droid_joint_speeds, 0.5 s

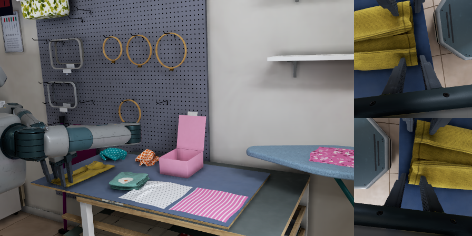R joints 84 23 -93 140 74 -90 30, 390 -40 38, 12 9 -99, 99 -8 12, 32. L joints 92 29 -102 141 75 -80 19, 400 74 38, 12 -9 -99, -99 7 -13, 32. Torso joints 522. Base. Camera -734 -1326 657, 85 49 -20, 49 -87 -4

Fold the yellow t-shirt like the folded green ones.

[-0.02, 0.00, -0.02, -0.01, -0.03, 0.00, -0.01, 0.75, -0.02, 0.00, -0.01, -0.01, -0.03, 0.00, 0.00, 0.75, 0.000, 0.000, 0.000, 0.000]
